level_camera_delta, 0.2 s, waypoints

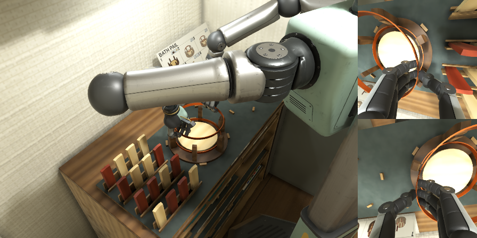R 108 802 926, 0 100 0, -69 0 -73, 0, tips 0 -9 143, 23 8 145, 0 5 145, -23 8 146. L -37 802 772, 16 97 16, -67 23 -71, 0, tips 0 9 143, 23 -6 146, 0 -5 145, -23 -7 146. Base. Camera 951, -4 68 73, 100 5 0

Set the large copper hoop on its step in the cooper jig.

R496503497500500500500t500523486i500490495m500485493r500483492 L497503497500500500500t500475485i500518491m500511495r500519490
